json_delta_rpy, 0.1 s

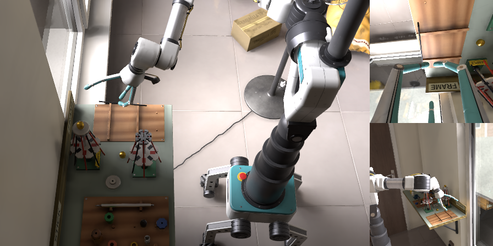R 624 -107 101, 35 0 -94, 49 86 18, 88, tips 0 -13 200, 11 7 199, -108 63 186. Base. Camera 421 857 1493, -3 -53 -84, -100 -5 6

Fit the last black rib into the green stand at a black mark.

{"arm": {"position": {"x": 5.4, "y": -7.7, "z": -13.6}}}
